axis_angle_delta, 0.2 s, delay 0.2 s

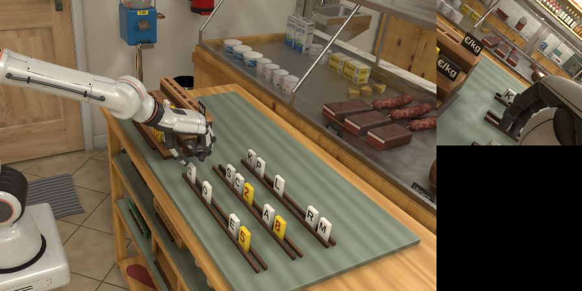R 554 -46 103, 24 -1 -97, 97 1 24, 24, tips 21 44 176, 34 89 178, 9 89 178, -14 57 94, -30 55 84. Base. Camera 86 -1033 784, 42 75 -51, 89 -45 6

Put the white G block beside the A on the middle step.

position: -0.2 0.0 -2.6; rotation: 0.69 -0.43 0.58 0.4; gripper: 1.9; thumb: 0.0 0.3 0.0; index: 0.0 -0.2 0.0; middle: 0.0 -0.4 0.0; ring: 0.0 -0.1 -0.1; little: 0.0 0.0 0.0
